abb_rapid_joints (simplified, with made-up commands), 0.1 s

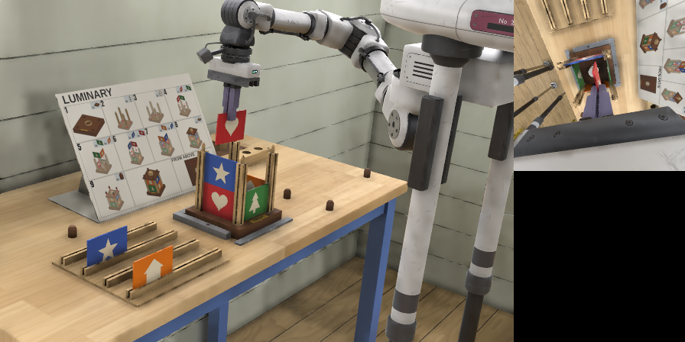R joints 35 107 -71 115 -65 95 -12, 599 200 1089, -1 7 -100, 99 13 0, 2. Torso joints 644. Base. Camera -516 1288 1509, 64 -69 -33, -71 -70 7
MoveAbsJ [34.6,107.5,-71.3,115.0,-65.1,94.7,-12.0], v10, fine, tool0;
g_MoveTo 1.9;
Set_torso [644.1];
Set_base [0.0,0.0,0.0];

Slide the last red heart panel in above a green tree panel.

MoveAbsJ [34.0,107.3,-72.1,113.3,-65.8,94.8,-13.3], v80, fine, tool0;
g_MoveTo 0.0;
